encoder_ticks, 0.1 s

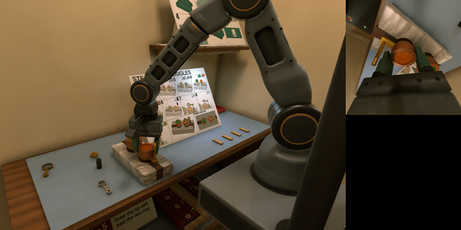R joints -34 23 118 0 39 79, 390 220 940, 0 0 -100, 71 71 0, 54. Torso joints 528. Base. Camera -129 554 1291, 71 -60 -36, -64 -77 3
1665,2308,3390,2045,2494,2947,54,528,0,0,2048

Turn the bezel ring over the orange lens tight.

1666,2308,3391,2045,2493,2956,69,528,0,0,2048
